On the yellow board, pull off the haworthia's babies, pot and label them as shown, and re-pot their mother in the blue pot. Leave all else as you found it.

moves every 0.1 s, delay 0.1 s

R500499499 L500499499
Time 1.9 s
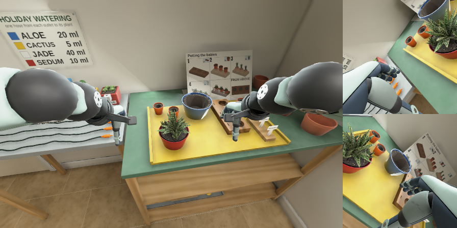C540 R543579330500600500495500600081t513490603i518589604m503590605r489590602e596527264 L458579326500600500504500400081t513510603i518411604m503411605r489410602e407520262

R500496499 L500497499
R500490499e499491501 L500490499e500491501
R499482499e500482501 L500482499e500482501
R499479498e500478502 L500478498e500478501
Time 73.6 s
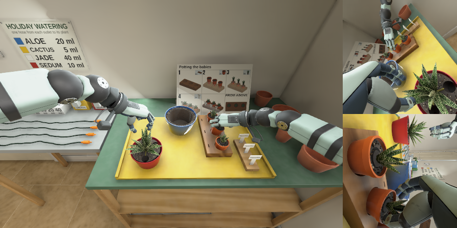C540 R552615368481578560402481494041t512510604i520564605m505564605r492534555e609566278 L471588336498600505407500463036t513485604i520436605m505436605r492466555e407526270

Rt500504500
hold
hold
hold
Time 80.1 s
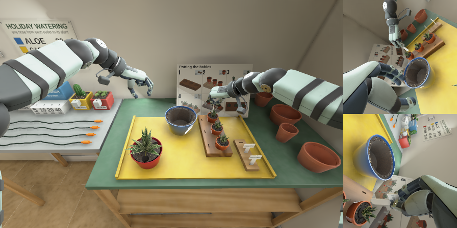C540 R546592381509590543408491539000t513536604i521544606m505545605r492536546e590545288 L470571365509599507406510468036t513485604i520436605m505436605r492466555e422533286

R482533515501479502500
R489534509501487501500
R496528502
R499516498
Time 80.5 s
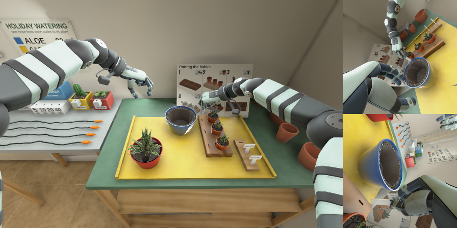C540 R538604388495589545401489510000t513536604i521544606m505545605r492536546e582554298 L470571365509599507406510468036t513485604i520436605m505436605r492466555e422533285

hold
hold
hold
R500499499500499500500
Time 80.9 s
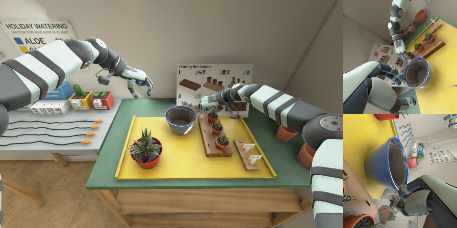C540 R538609388494589545401489510000t513536604i521544606m505545605r492536546e582556298 L470571365509599507406510468036t513485604i520436605m505436605r492466555e422533286

R501500499500497500500
R502500499500495500500
R503500499500494499500
R502500498500494499500
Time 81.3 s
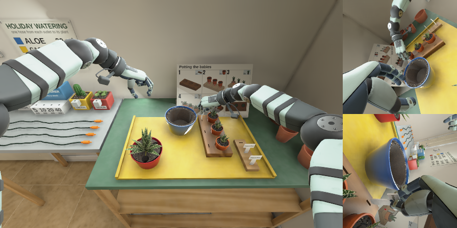C540 R538609389492589545401489506000t513536604i521544606m505545605r492536546e581557299 L470571365509599507406510468036t513485604i520436605m505436605r492466555e422533286

hold
Ri492476486m499483489
R500502499
R500504499
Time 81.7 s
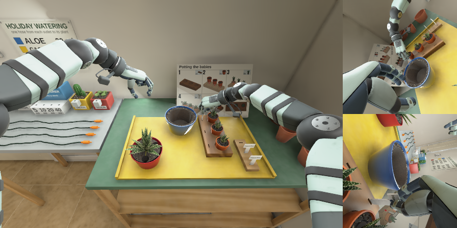C540 R539609388491589544401490500000t513536604i521544606m505545605r492536546e580557300 L470571365509599507406510468036t513485604i520436605m505436605r492466555e422533286

R500505499
R500505498
R500505498
R500505498
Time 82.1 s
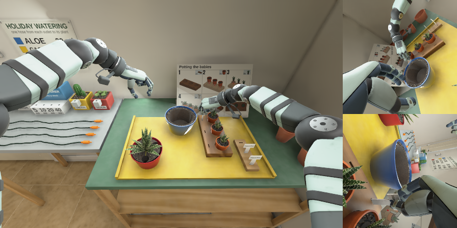C540 R539611389491589544401490501000t513536604i521543606m505545605r492536546e580558300 L470571365509599507406510468036t513485604i520436605m505436605r492466555e422533286

R499505498
R499505499
R500505499
R500505498
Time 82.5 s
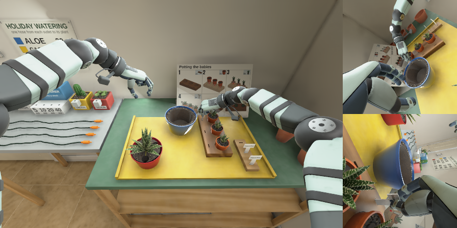C540 R539614389491589544401490501000t513536604i521543606m505545605r492536546e580559300 L470571365509599507406510468036t513485604i520436605m505436605r492466555e422533286

R500503498
hold
hold
hold
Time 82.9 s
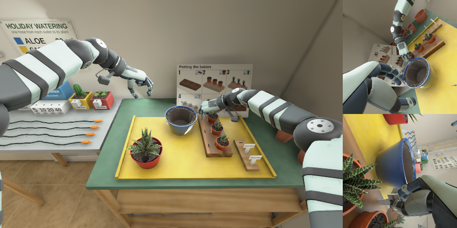C540 R539615389491589544401489501000t513536604i521543606m505545605r492536546e581560300 L470571365509599507406510468036t513485604i520436605m505436605r492466555e422533286

hold
hold
R500500498
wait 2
Rt506534478i493478487m498484490
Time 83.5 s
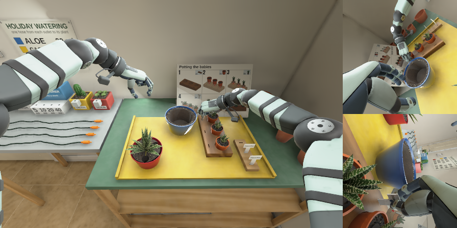C540 R539616388491589544401489501000t513536604i521543606m505545605r492536546e581560300 L470571365509599507406510468036t513485604i520436605m505436605r492466555e422533286

Rt503517493i497489496m499492497
Rt500499500i500501500m499500500
Rm500501500
Ri500503500
Rt500501499i501505501m500501499
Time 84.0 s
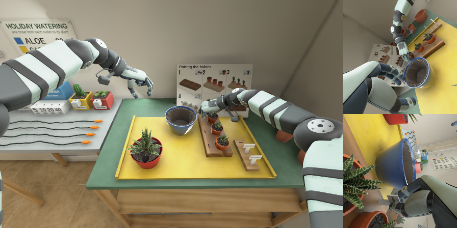C540 R539616388491589544401489501000t512533605i521544606m505546605r492536546e581560300 L470571365509599507406510468036t513485604i520436605m505436605r492466555e422533286

Rt500500499m500502500
R500500499t500496499i500508499m500506500r500499501
Rt501491499i500511498m500509500r500499504
Rt500492500i499509497m500506500r500498505
Rt500496501i499504500m500502501r500498505
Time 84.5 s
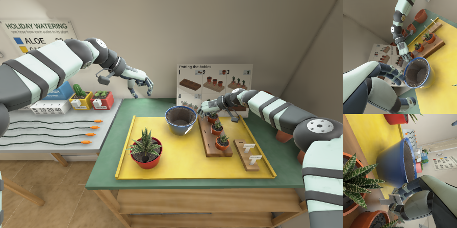C540 R539616388491589544401490501009t512530604i521550606m505552605r492535548e581560300 L470571365509599507406510468036t513485604i520436605m505436605r492466555e422533286

Rr500499505
Ri500498501m500499500r500500504
hold
hold
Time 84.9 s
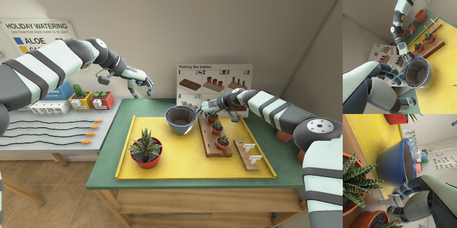C540 R539616388491589544401490501016t512525605i520554606m505554606r492533554e581560300 L470571365509599507406510468036t513485604i520436605m505436605r492466555e422533286

R501490493500501500500t500498500i500501500m500501500
R504479487499502500500
R510472479497509502500t500499500e522485483
R517473474495517503500
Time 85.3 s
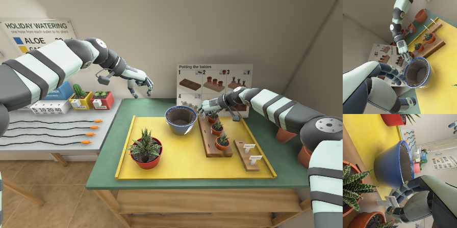C540 R540612386491589544401489502017t512524605i520554606m505554605r492534555e583557298 L470571365509599507406510468036t513485604i520436605m505436605r492466555e422533285

R522476471494522504500
R522479471493524504500
R521483473493524504500
R520486476493524504500
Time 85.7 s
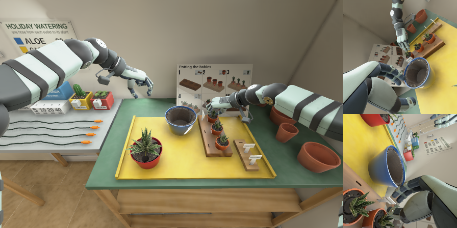C540 R548602375498592538406485532018t512524605i520554606m505554605r492534555e597551286 L470571365509599507406510468036t513485604i520436605m505436605r492466555e422533286

R519490477492524504500
R517493478492524504500
R517496478493524504500
R517499479493524504500
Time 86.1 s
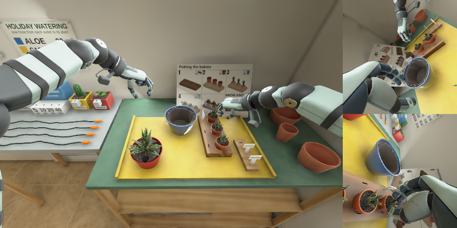C540 R557598365504596527425485564018t512524605i520554606m505554605r492534555e605550275 L470571365509599507406510468036t513485604i520436605m505436605r492466555e422533286

R518502478493524504500
R518504477493524503500
R520507475493524503500
R522510474493524504500e509508489
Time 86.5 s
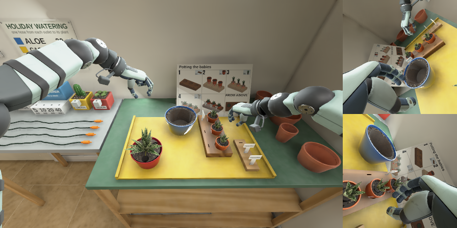C540 R565599356505599516453489588018t512524605i520554606m505554605r492534555e610550269 L470571365509599507406510468036t513485604i520436605m505436605r492466555e422533286

R523513473493524504500e510511488
R523514473493522504500
R519512477494518503500
R514509482496513502500
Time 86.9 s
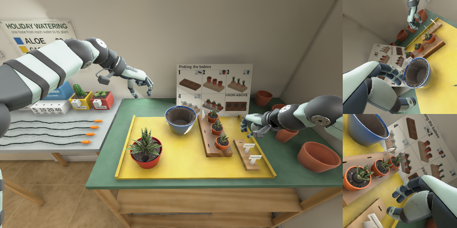C540 R574604344502600504486496599018t512524605i520554606m505554605r492534555e614554263 L470571366509599507406510468036t513485604i520436605m505436605r492466555e422533286

R507506489498508501500
R502502495
hold
hold
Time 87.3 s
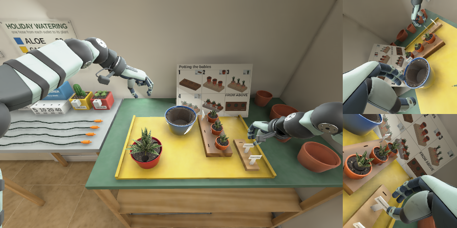C540 R578607339500600500499500600018t512524605i520554606m505554605r492534555e616556260 L470571366509599507406510468036t513485604i520436605m505436605r492466555e422533286

hold
hold
hold
R498498499
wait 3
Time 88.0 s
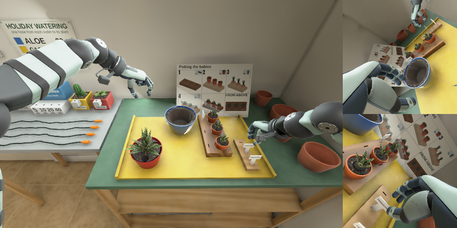C540 R578607339500600500499500600018t512524605i520554606m505554605r492534555e616556260 L470571366509599507406510468036t513485604i520436605m505436605r492466555e422533286

R499510498
R498520498500501500500
R498522498
R498517498
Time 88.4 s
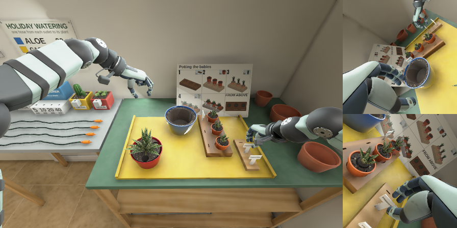C540 R578613339500600500500500600018t512524605i520554606m505554605r492534555e616557260 L470571366509599507406510468036t513485604i520436605m505436605r492466555e422533286

R499509498
hold
hold
R499499499t500502500i500497500m500498500
Rt500506500i500494500m500495500
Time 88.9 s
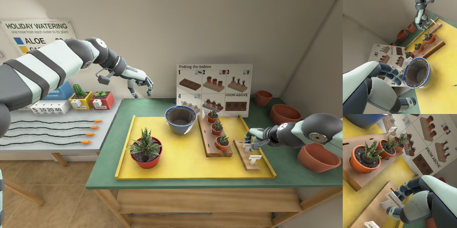C540 R578616339500600500500500600018t512524605i520554606m505554605r492534555e616559261 L470571366509599507406510468036t513485604i520436605m505436605r492466555e422533286

Ri500494500m500495500
Rt500505500i500494500m500495500
Rt500505500i500494500m500495500
Rt500505500i500494500m500495500
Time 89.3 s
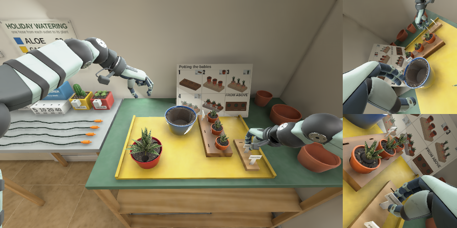C540 R578616339500600500500500600007t513530605i520548606m505549605r492534555e616559260 L470571366509599507406510468036t513485604i520436605m505436605r492466555e422533286

Rt500505500i500495499m500495500
Rt501507497i499495498m500497498
Rt503523489i496488495m499490494r500500498
Rt505535477i494482490m498484489
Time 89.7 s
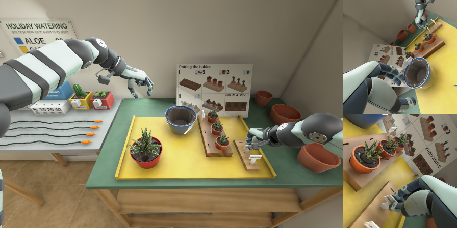C540 R578616339500600500500500600000t513533605i521544606m505545606r492534555e616559261 L470571366509599507406510468036t513485604i520436605m505436605r492466555e422533286

Rt506537474i494479488m498482488r500500497
R499497499t507536475i495478488
R499486499r500500498
R497473498500499500500r500500498
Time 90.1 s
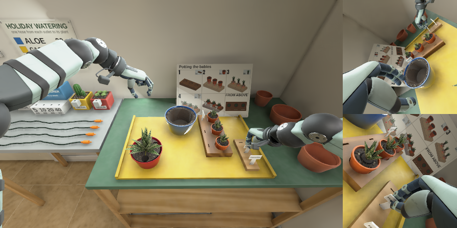C540 R578616339500600500500500600000t512536603i520543605m506544605r492534552e616559260 L470571365509599507406510468036t513485604i520436605m505436605r492466555e422533286

R484464495500492500500r500500498
R469460493501484500500
R458462492501478501500t506535476r500500498
R454467493501474502500
